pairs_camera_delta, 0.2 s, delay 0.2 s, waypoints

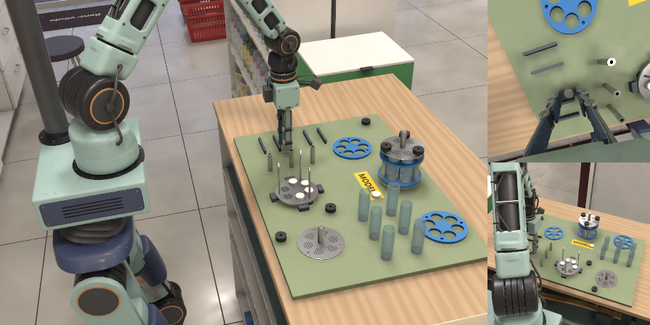R 109 -56 1482, 7 82 56, 17 55 -82, 34. Base. Camera 832, -7 -82 -56

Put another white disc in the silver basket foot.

position x=+1 y=+1 z=+1 rotation rx=+0.0 ry=+0.1 rz=-0.5 grip=-22 | base forward=+0 left=+0 turn_left=+0.0
